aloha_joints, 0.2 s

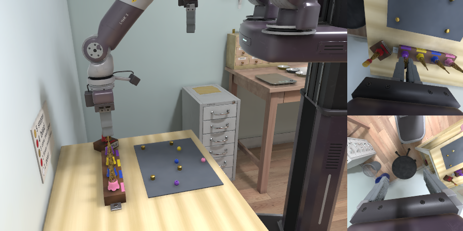R joints -11 7 6 134 0 33 11, 322 -138 330, 0 0 -100, 0 100 0, 94. L joints 11 52 46 41 0 43 9, 536 279 100, -1 0 -100, -34 94 0, 12. Torso joints 834. Base. Camera 285 980 431, 9 -92 -37, -100 -9 -2
[0.186, 0.902, 0.795, 0.708, 0.001, 0.745, 0.155, 0.12, -0.191, 0.117, 0.105, 2.341, 0.000, 0.578, 0.191, 1.00, 0.834, 0.000, 0.000, 0.000]

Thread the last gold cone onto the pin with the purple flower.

[0.186, 0.958, 0.784, 0.681, 0.001, 0.723, 0.156, 0.10, -0.191, 0.117, 0.105, 2.341, 0.000, 0.578, 0.191, 1.00, 0.834, 0.000, 0.000, 0.000]
